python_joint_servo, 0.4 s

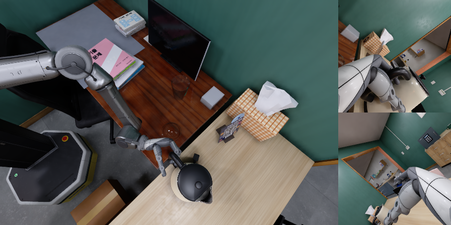R joints 41 30 -14 89 -86 41 -140, 680 -31 375, -8 100 -5, 99 9 11, 104, tips 9 -10 133, 25 112 135, 7 113 135, -11 113 131. L joints 43 81 -94 80 -42 -59 -113, 677 635 141, 99 -15 0, -15 -99 0, 38, tips 9 10 133, 22 -47 129, 5 -41 112, -11 -39 111. Torso joints 631. Camera 696 566 780, -28 28 -92, 69 72 1
right.servo_j([0.713, 0.520, -0.246, 1.561, -1.495, 0.707, -2.450])
right.gripper.move(0.104)
right.move_thumb(0.009, -0.010, 0.133)
right.move_index(0.025, 0.112, 0.135)
right.move_middle(0.007, 0.113, 0.135)
right.move_ring(-0.011, 0.113, 0.131)
left.servo_j([0.755, 1.408, -1.639, 1.390, -0.733, -1.036, -1.966])
left.gripper.move(0.038)
left.move_thumb(0.009, 0.010, 0.133)
left.move_index(0.022, -0.047, 0.129)
left.move_middle(0.005, -0.041, 0.112)
left.move_ring(-0.011, -0.039, 0.111)
torso.move(0.631)

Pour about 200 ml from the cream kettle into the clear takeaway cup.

right.servo_j([0.712, 0.521, -0.246, 1.564, -1.496, 0.707, -2.447])
left.servo_j([0.754, 1.409, -1.638, 1.395, -0.732, -1.041, -1.967])
left.gripper.move(0.027)
left.move_index(0.020, -0.037, 0.120)
left.move_middle(0.007, -0.029, 0.089)
left.move_ring(-0.007, -0.026, 0.090)
